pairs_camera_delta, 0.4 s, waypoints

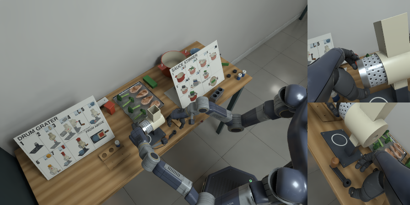R 127 136 1254, -5 70 71, -94 -27 20, 48, tips 15 16 124, 24 78 125, 6 78 125, -10 40 66, -21 39 60. L -68 154 1161, 2 -6 100, 61 79 3, 60, tips 15 -8 124, 24 -89 125, 6 -78 125, -10 -41 57, -22 -41 52. Base. Camera 1173, -1 -59 -81

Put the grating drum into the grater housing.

R: position x=+0 y=+0 z=+0 rotation rx=+0.0 ry=-0.1 rz=+0.2 grip=+1 thumb thumb_x=+0 thumb_y=+0 thumb_z=+0 index index_x=+0 index_y=+0 index_z=+0 middle middle_x=+1 middle_y=+1 middle_z=+0 ring ring_x=+0 ring_y=+0 ring_z=+0 little little_x=+0 little_y=+0 little_z=-1 | L: position x=+8 y=-7 z=+5 rotation rx=+0.1 ry=-0.1 rz=-0.2 grip=-17 thumb thumb_x=+3 thumb_y=-15 thumb_z=-1 index index_x=-1 index_y=+12 index_z=+0 middle middle_x=+0 middle_y=+2 middle_z=-1 ring ring_x=+0 ring_y=+0 ring_z=+0 little little_x=+0 little_y=+0 little_z=+0 | base forward=+0 left=+0 turn_left=+0.0
